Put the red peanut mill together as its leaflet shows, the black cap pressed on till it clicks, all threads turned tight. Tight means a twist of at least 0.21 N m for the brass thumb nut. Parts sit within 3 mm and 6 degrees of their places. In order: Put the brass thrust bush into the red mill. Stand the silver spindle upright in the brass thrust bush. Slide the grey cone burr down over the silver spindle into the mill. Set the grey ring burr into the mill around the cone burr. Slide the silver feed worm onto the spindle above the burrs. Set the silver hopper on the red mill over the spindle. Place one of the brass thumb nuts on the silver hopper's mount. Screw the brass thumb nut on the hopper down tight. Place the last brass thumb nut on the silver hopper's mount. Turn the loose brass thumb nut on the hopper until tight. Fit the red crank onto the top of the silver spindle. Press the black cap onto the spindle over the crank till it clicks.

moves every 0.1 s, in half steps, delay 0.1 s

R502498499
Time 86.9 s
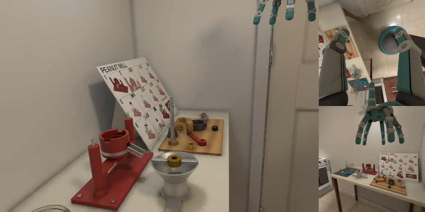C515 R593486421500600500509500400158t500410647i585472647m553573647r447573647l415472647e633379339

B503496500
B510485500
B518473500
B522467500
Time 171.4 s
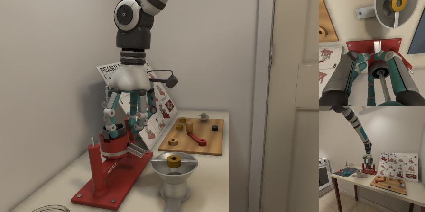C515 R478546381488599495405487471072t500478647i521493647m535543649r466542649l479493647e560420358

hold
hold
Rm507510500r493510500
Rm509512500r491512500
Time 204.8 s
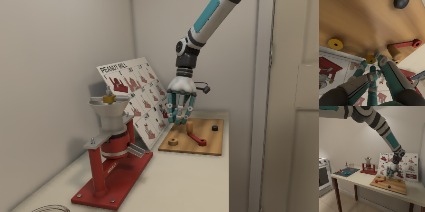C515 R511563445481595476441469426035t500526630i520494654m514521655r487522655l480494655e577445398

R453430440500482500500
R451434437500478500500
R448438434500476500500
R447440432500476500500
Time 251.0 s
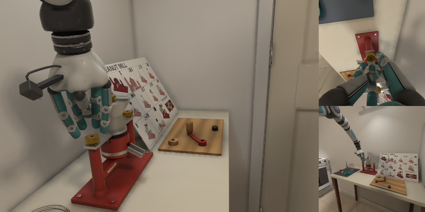C515 R461535356495597523477476594033t500526630i526496655m515521656r488518655l473499655e553424336

hold
Ri507493501m505507501r500504501l494491501
hold
Ri507494501m505507500l494492501
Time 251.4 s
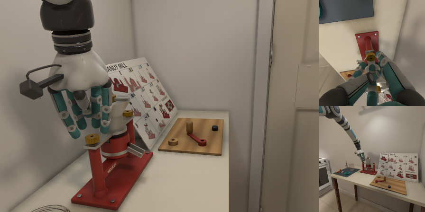C515 R461535356495597523477476594035t500526630i528493656m517524656r489518655l472494656e553424336

Ri508497500m505507500l493496500
Ri508497500m505507500l492497500
Ri508497500m505507499l492497499
Ri508497499m505507499r500502500l492497499
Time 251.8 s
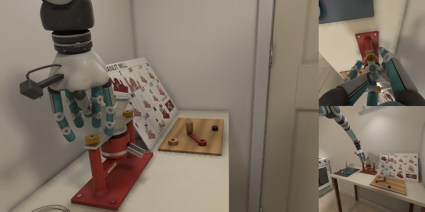C515 R461535356495597523477476594042t500526630i537488656m523532656r488519655l464488656e553424336

Ri508497499m505506499l492497499
Ri508498499m505506498l492498498
Ri508498498m505506498l492498498
Ri507498498m505506498l492498498
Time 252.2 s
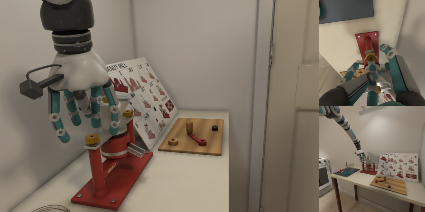C515 R461535356495597523477476594047t500526630i546485655m528538654r489518655l455485654e553424336

Ri503499498m505506498l492497498
R501500502502498499500i498500498m504506497l493498497
R504506510503490482500i495501498m502503498l497499498
R504514517504484468500i494502498m500500498l500500498
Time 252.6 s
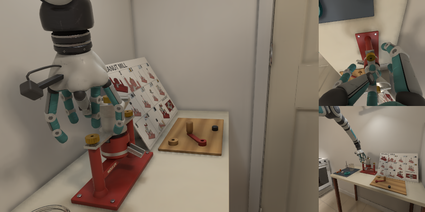C515 R461535356497597524475476594052t500526630i548484653m533545651r489518655l447483652e553425336

R503520513502490477500i494502498m498497498l504501498
R504518505i495502498m497496498l504501498
Ri495502497m497496498l505501498
Ri495502497m497496498l505501498
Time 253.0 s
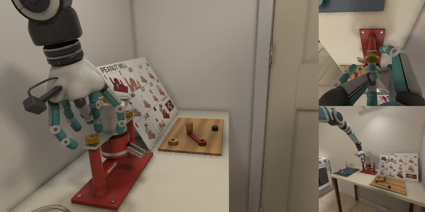C515 R462540358509596525466479592050t500526630i541487650m531542649r489518655l450484649e549435337

Ri495502497m497497498l504501498
Ri497501498
R502500499m499499499l501501499
R499504493
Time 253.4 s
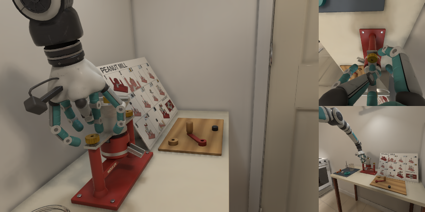C515 R462539358509596525466479592046t500526630i535489647m527538647r489518655l455485647e549435337

R500506484
R512504474
R522500468
R514498461500498500500
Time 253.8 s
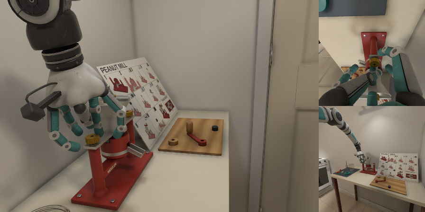C515 R463541354509596525466479592049t500526630i535489647m527538647r488522656l455486647e549435335

R498498462
R478498474
R464498492
R460498511
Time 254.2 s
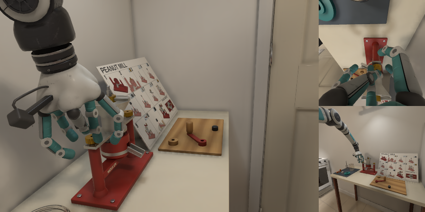C515 R462541348509596526466479592047t500526630i535489647m527538647r482515655l455486647e549435332

R463498527
R482500540
R504500541
R528498532
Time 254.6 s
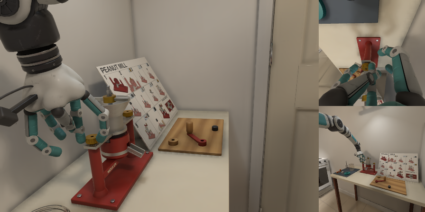C515 R455541352509596525466479592041t500526629i535489647m527538647r492511653l455486647e546445334

R543498513
R549500492
R547500472
R524498461
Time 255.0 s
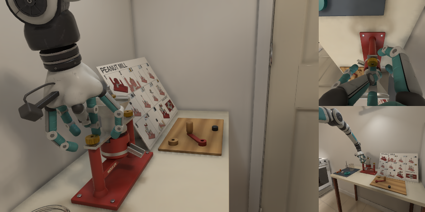C515 R463541355508596525466479591050t500528628i535489647m527538647r489522656l455486647e549435335

R498498462
R476500478
R465500493
R461498513
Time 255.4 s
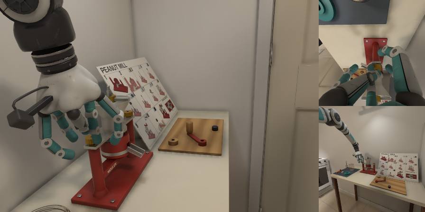C515 R462541348509596526466479592046t500526630i535489647m527538647r484513655l455486647e549435332

R463496527
R476496537
R493496541
R513494536
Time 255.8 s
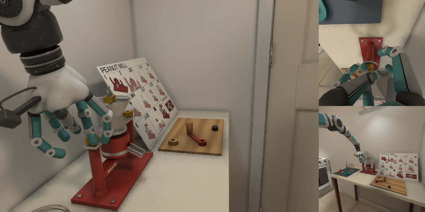C515 R457541351510596525467480592048t500526630i535489647m527538647r476494649l455486647e546445333

R526494527
R527496525
R521496527
R513498524
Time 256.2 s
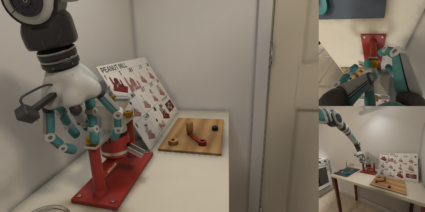C515 R462541354509596525466480592040t500526630i535489647m527538647r492492646l455486647e548437335

hold
hold
hold
R503496500
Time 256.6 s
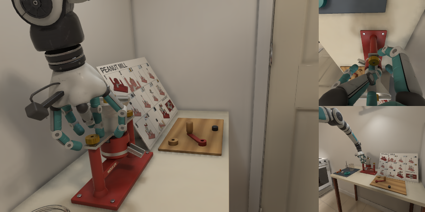C515 R463541357509596525466479592044t500526629i535489647m527538647r490514654l455486647e549435336

hold
R503496500
R503496500
hold
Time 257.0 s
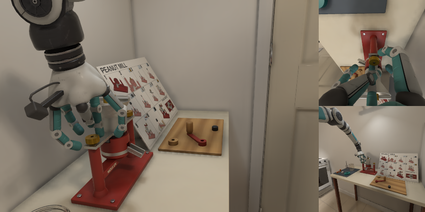C515 R463541357509596525466479592045t500526629i535489647m527538647r489515654l455486647e549435336

hold
hold
R503490500i491507509m491487508l514509508
R502480499500498500500m487483509r499508501l518512509
R499476498500484506500r499509501l517511506
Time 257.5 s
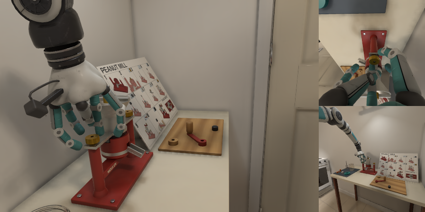C515 R463539356509596525465479591042t500526629i534491654m525535652r489515654l459489653e549434336

R499478498499470508500i495503500m492490501r499506501
R499484498498464510500i496502499m496494499l507503499
R499494498498462510500
R500498500499462511500
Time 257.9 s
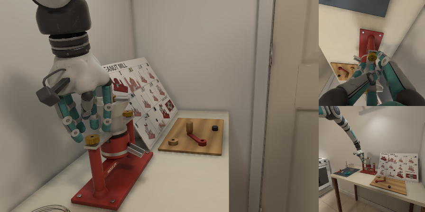C515 R462536356499597525450477584031t500527629i527496655m515522656r490515654l472498656e552426336

R503498500499464511500
R504496502500478506500
hold
Rr499506501
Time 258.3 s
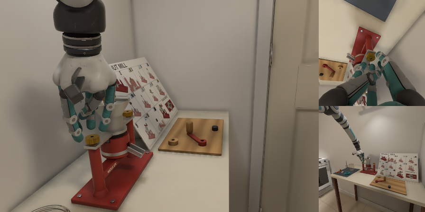C515 R462536356486596523433474569030t500527629i526496655m515521655r490515654l474498655e556420336

hold
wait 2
R501500502
hold
R503500503
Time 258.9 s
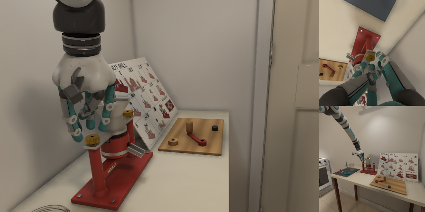C515 R461536356487596523433474569030t500527629i526496655m515521655r490515654l474498655e556420336

hold
R501498502
hold
Rt500489508
hold
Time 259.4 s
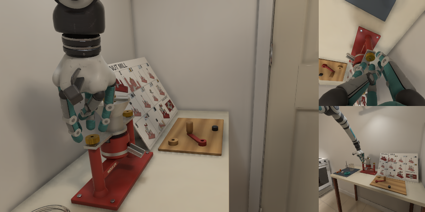C515 R461536356487596523433474569030t500527629i526496655m515521655r490515654l474498655e556420336

Rt500488508
Rt500487508
Rt500486508
Rt500486507
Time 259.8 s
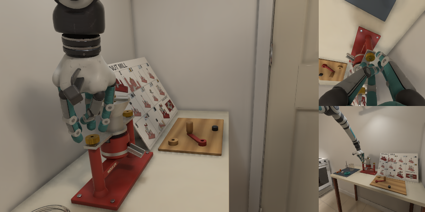C515 R461536356487596523433474569023t500516636i526496655m515521655r489514654l474498655e556420336

Rt500485506
Rt500485505
Rt500485504
Rt500485504
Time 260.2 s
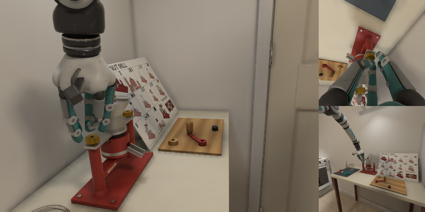C515 R461536356487596523433474569014t500498644i526496655m515521655r492516654l474498655e556420336

Rt500485503
Rt500485502
Rt500485501
Rt500489499
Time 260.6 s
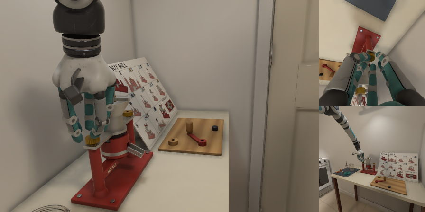C515 R461536356487596523433474569027t500479648i526496655m515521655r492516654l474498655e556420336

R504500502t500495498
R504502502498498501500
R503504503
R501506504500500500500
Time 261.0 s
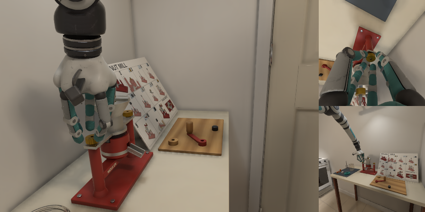C515 R462537356486596523432474569033t500469647i526496655m515521655r492516654l474498655e556420337

R503510503
R503512503
R503510503
R503506503
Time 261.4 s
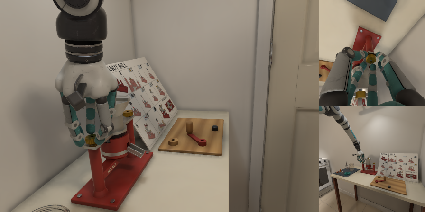C515 R462539357486596523432474569033t500469646i526496655m515521655r492516654l474498655e555421337

hold
hold
hold
Rt500511502i494498498m498497498r492505502l505495499
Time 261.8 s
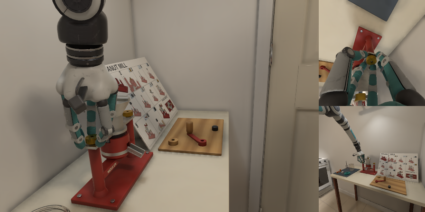C515 R462540357486596523432474569033t500469646i526496655m515521655r492517654l474498655e555422337

Rt500512502i483501494m491487495l516499495
Rt500512501i480503493m489484493r493505502l520502493
Rt500514497i501498499m489484492r496504501l519504492
Rt500520494i491501496m489484491r503495499l519503492
